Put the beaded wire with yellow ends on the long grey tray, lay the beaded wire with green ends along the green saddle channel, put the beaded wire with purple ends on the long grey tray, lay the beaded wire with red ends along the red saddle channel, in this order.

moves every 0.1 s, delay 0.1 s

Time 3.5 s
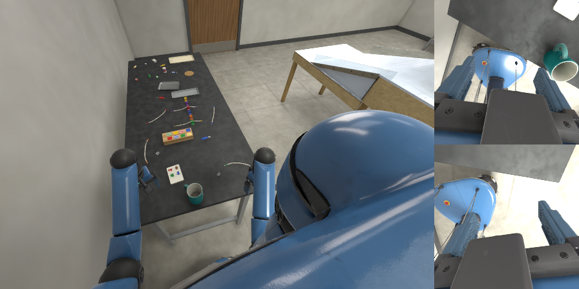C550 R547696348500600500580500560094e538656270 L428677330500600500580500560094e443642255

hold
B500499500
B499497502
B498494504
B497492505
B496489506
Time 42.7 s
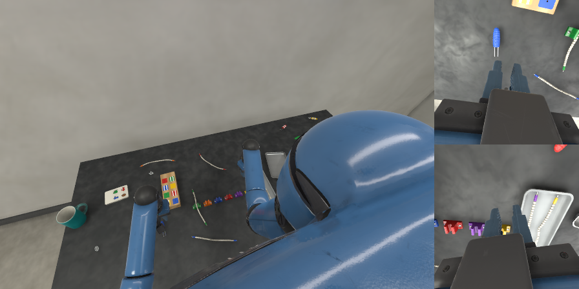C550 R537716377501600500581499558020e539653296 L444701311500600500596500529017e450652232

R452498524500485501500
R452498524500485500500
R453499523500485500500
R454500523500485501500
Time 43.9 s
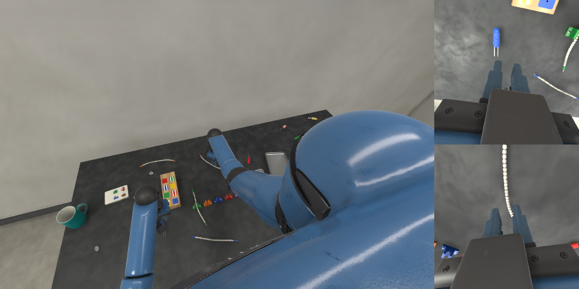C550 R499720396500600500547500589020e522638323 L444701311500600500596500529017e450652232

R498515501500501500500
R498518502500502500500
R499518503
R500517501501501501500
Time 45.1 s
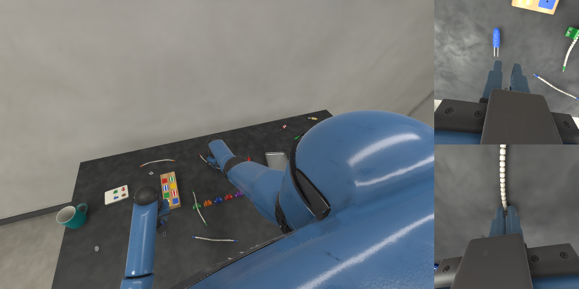C550 R498731397499600501548499588005e520632330 L444701311500600500596500529017e450652232

R500491500499500500500
R500481501499501500500
R498472501499504500500
R495465502500507499500
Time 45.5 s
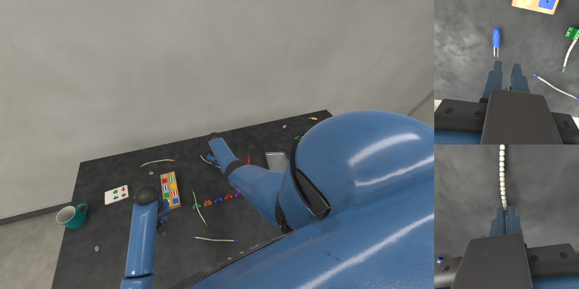C550 R498726397499600500549500587005e521635328 L444701311500600500596500529017e450652231

R492459504500511499500
R491455504499514500500
R492453503499515500500
R494456499500516500500
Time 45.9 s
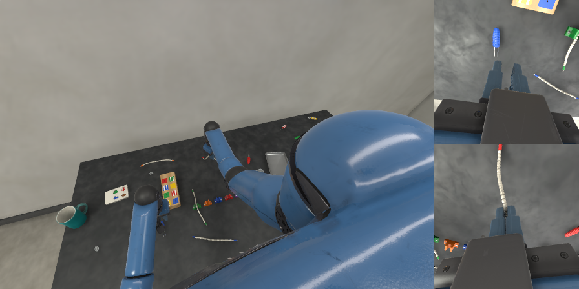C550 R495707398500600500564500577005e521638324 L444701311500600500596500529017e450652232

R500463490500516500500
R507472481499516500500
R515482471499516500500
R521491464500516500500
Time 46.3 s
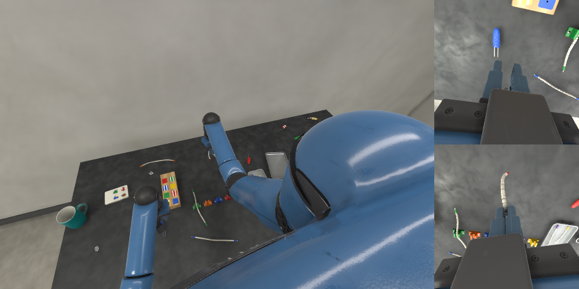C550 R496692393500600500581500559005e522641319 L444702311500600500596500529017e450652231

R524498460500515500500
R524502460499514500500
R521506465499512500500
R517507473499510500500
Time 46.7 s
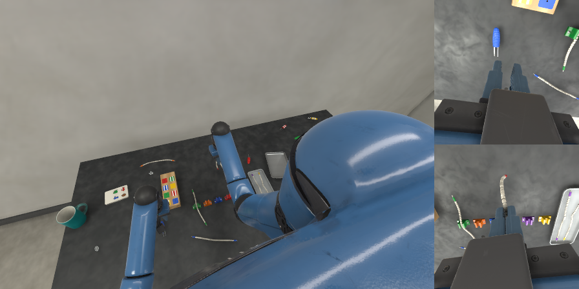C550 R506691376500600501592500539005e529650303 L444701311500600500596500529017e450652232

R512507481500508500500
R507506487500505500500
R504503493500503499500
hold
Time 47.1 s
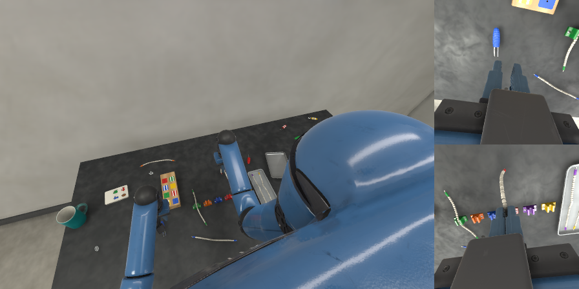C550 R511694368500600500596500530005e533653293 L444701311500600500596500529017e450652232

hold
hold
R501508496
R503516491
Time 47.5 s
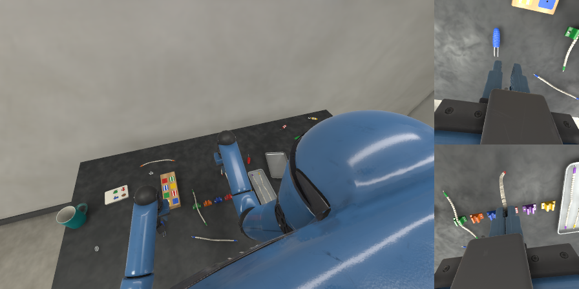C550 R511694368500600501596499529005e533653293 L444701311500600500596500529017e450652232

R505520483
R507522476
R508523471
R509522470
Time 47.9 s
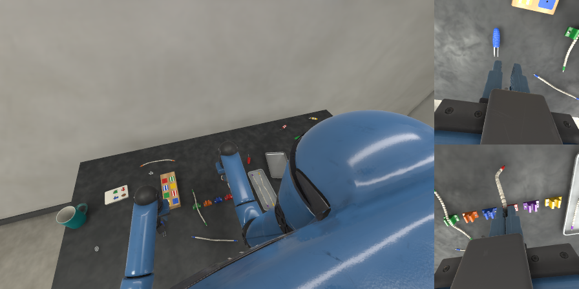C550 R514704359500600501596499529005e535655285 L444701311500600500596500529017e450652231

R508522473
R507524476
R507525478
R506524480
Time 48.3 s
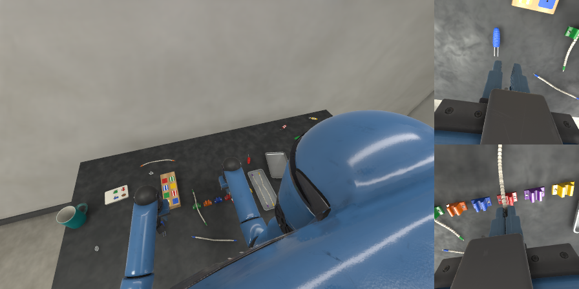C550 R517715348500600501596499529005e539656272 L444701311500600500596500529017e450652232

R505520484
R503514488
R502507494
R501502498
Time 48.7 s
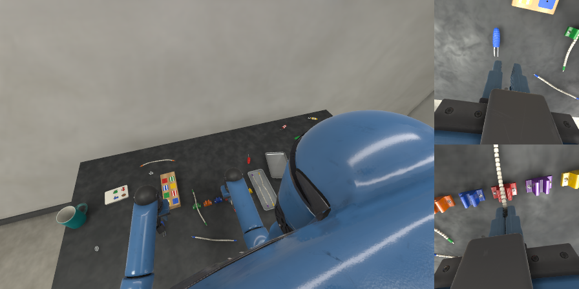C550 R519722342500600501596499529005e541655265 L444701311500600500596500529017e450652232

hold
hold
hold
hold
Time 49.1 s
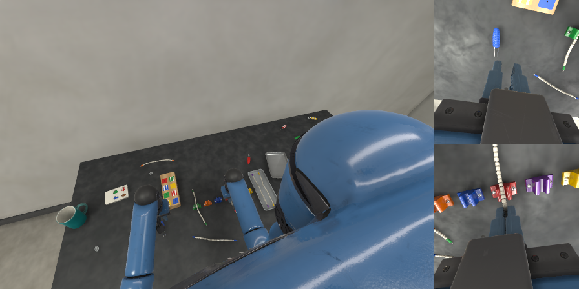C550 R519723341500600501596499529005e541655264 L444701311500600500596500529017e450652231

R500505500
R500510499
R501511498
R501510498500500500512
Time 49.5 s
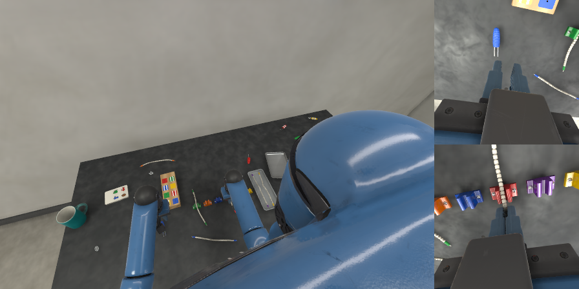C550 R519726341500600500596499529005e541655265 L444701311500600500596500529017e450652232

R500507499
hold
hold
hold
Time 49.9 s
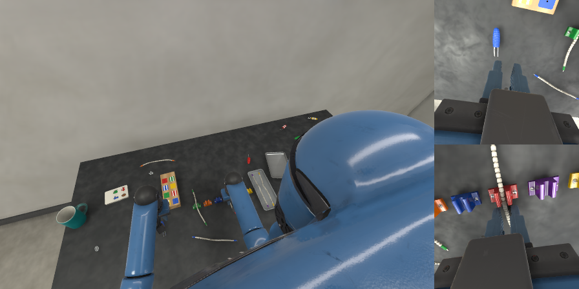C550 R519728341500600500596499529017e541655265 L444701311500600500596500529017e450652232

hold
hold
hold
R500491500
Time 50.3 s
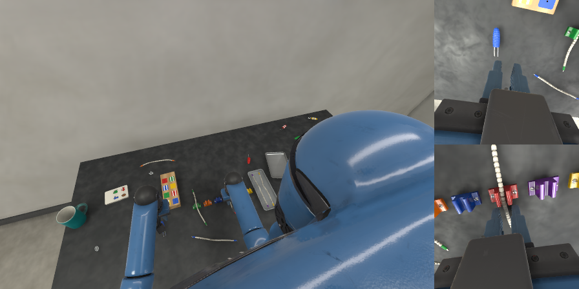C550 R519728341500600501596499529017e541655265 L444701311500600500596500529017e450652232

R501480500
R505470500
R509462500
R516461501
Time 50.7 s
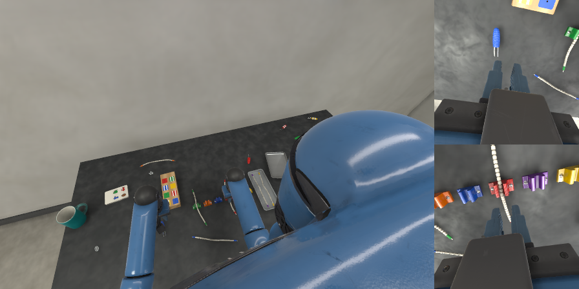C550 R521718341500600501596500529017e541655263 L444701311500600500596500529017e450652232

R522465502
R519473502499500500500
R513482501
R506492501
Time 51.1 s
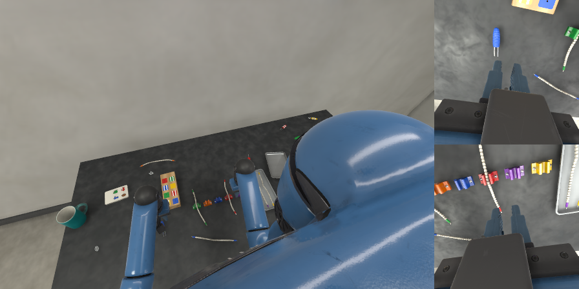C550 R529704342500600500596500529017e540655263 L444701311500600500596500529017e450652232

hold
R500500500
hold
hold
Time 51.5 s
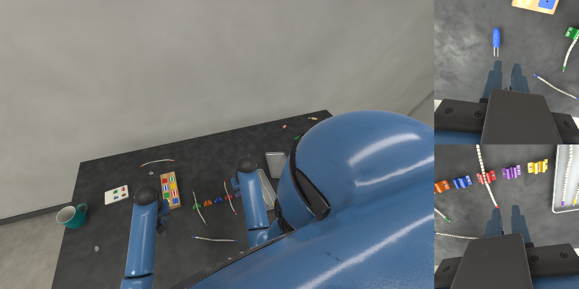C550 R530703342500600500596500529017e540655263 L444701311500600500596500529017e450652232

hold
hold
hold
hold
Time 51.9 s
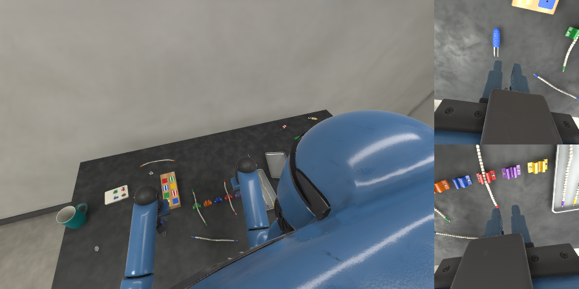C550 R530703342500600500596500529017e540655263 L444701311500600500596500529017e450652232

hold
hold
hold
hold
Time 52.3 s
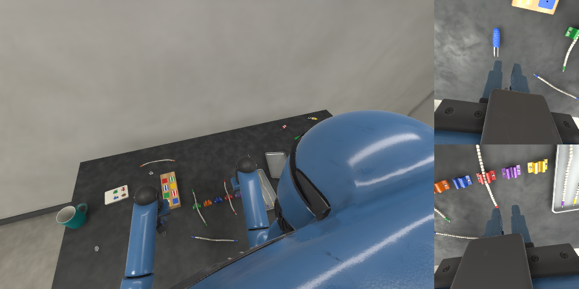C550 R530703342500600500596500529017e540655263 L444701311500600500596500529017e450652232

done
